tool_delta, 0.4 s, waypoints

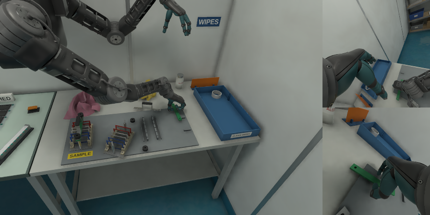R 126 744 885, 2 100 -9, 98 0 22, 17, tips 17 25 106, 17 69 108, 6 43 74, -10 40 66. L 82 297 943, 4 99 -14, -87 10 49, 96, tips 15 12 123, 21 -106 124, 4 -106 125, -13 -107 122. Base. Camera 1568, 3 63 77, 100 -5 0

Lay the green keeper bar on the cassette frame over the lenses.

R502501516500500500499t500500500i500500500m500500500r500500501 L500500500 B500500500
